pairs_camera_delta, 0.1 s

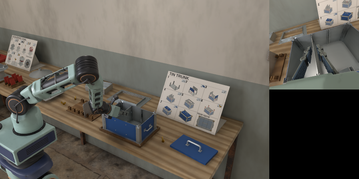R -66 143 1625, 49 20 85, 81 25 -52, 22. Base. Camera 972, -3 -89 -45

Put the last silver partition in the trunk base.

position x=+0 y=-15 z=-8 | base forward=+0 left=+0 turn_left=+0.0
